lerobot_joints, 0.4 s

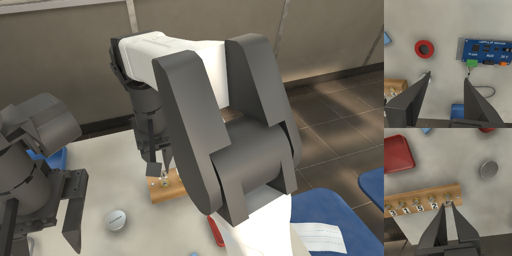R joints 16 30 75 76 90 11, 402 -192 84, -1 -1 -100, -9 100 -1, 17. L joints 51 28 73 79 90 48, 268 -5 107, 0 -1 -100, 5 100 -1, 75. Camera 84 -195 492, 72 -15 -68, -22 -97 -2
{"right_j1.pos": 16.2, "right_j2.pos": 30.1, "right_j3.pos": 75.0, "right_j4.pos": 75.6, "right_j5.pos": 90.2, "right_j6.pos": 11.2, "right_grip.pos": 22, "left_j1.pos": 50.6, "left_j2.pos": 27.8, "left_j3.pos": 72.9, "left_j4.pos": 78.7, "left_j5.pos": 89.9, "left_j6.pos": 48.0, "left_grip.pos": 100}

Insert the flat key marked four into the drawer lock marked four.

{"right_j1.pos": 16.1, "right_j2.pos": 30.3, "right_j3.pos": 75.9, "right_j4.pos": 74.5, "right_j5.pos": 90.2, "right_j6.pos": 11.1, "right_grip.pos": 16, "left_j1.pos": 50.6, "left_j2.pos": 27.8, "left_j3.pos": 72.9, "left_j4.pos": 78.7, "left_j5.pos": 89.9, "left_j6.pos": 48.0, "left_grip.pos": 100}
